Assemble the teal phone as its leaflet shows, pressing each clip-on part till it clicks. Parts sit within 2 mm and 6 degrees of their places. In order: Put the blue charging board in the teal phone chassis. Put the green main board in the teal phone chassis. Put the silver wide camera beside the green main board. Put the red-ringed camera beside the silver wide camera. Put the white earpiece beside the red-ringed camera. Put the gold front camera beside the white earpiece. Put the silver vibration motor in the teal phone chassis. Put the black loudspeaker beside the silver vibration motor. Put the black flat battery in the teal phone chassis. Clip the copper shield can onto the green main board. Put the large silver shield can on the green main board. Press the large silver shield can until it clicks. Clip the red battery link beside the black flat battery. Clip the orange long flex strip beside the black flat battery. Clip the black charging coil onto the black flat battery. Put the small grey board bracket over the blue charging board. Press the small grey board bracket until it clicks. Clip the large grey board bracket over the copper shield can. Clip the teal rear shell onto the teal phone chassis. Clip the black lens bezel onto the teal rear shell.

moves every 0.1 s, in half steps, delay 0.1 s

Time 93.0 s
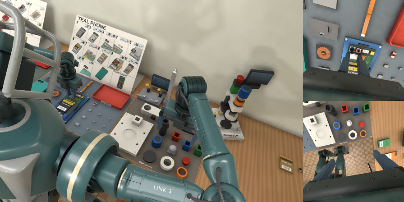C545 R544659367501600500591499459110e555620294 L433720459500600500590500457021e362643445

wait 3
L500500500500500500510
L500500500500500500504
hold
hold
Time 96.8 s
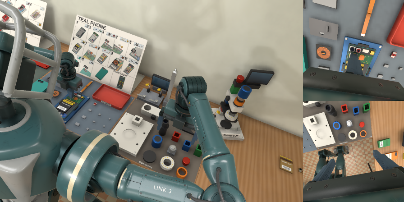C545 R544659367501600500591499459110e555620294 L433719459499600500590501457000e362643445

L514480498
L530486496500500500517
L549494491
L565498488
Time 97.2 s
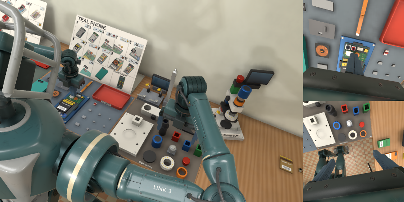C545 R544659367501600500591499459110e555620294 L440716458500600500591501458008e367642447

L579500484
L584500483
L577500484
L559502489e561496499
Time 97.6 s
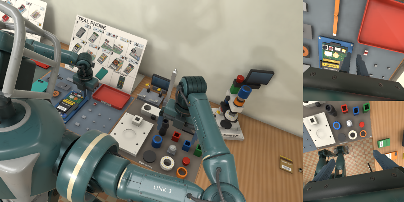C545 R544659367501600500591499459110e555620294 L457716454499600500591501458017e384644448

L542506494e542498498
L526506496
L514506496
L504502499
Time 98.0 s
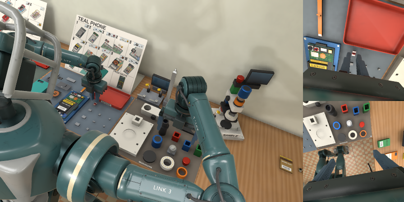C545 R544659367501600500591499459110e555620294 L463717453499600500591501458017e391644447

hold
hold
hold
L500510500
L500520500
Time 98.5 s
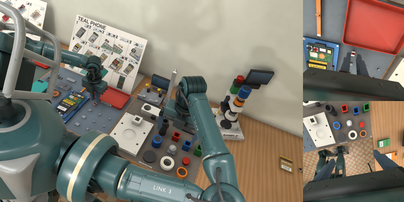C545 R544659367501600500591499459110e555620294 L463718453500600500591501458017e391644447

L500522500
L500518500
L500512500
L500506500
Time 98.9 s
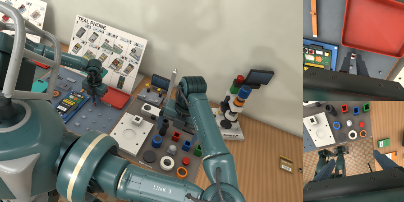C545 R544659367501600500591499459110e555620294 L463721453500600500591501457017e391646447

hold
hold
L500500500500500500483
hold
hold
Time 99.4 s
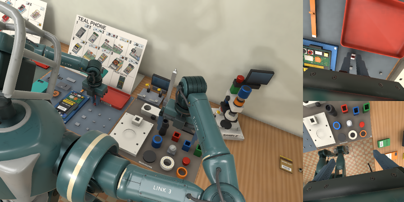C545 R544659367501600500591499459110e555620294 L463722453500600500591501457008e391646447

hold
hold
hold
L500490500
L496480501
